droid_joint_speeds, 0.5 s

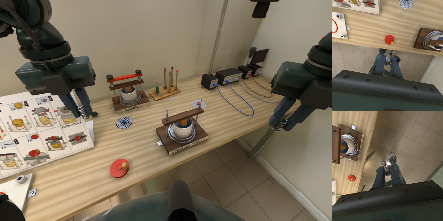R joints 124 61 -96 124 -63 100 -90, 333 -233 333, 0 0 -100, -42 -91 0, 17. L joints 126 61 -100 124 -63 99 -92, 335 234 331, -1 0 -100, 42 -91 0, 17. Torso joints 493. Base. Head 5 42. Camera 114 7 547, 74 6 -67, 9 -100 0

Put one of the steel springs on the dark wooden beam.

[0.00, -0.01, 0.00, 0.00, 0.00, 0.00, 0.00, 0.88, 0.00, 0.00, 0.00, 0.00, 0.00, 0.00, 0.00, 0.87, 0.000, 0.054, -0.076, 0.000, 0.00, 0.00]
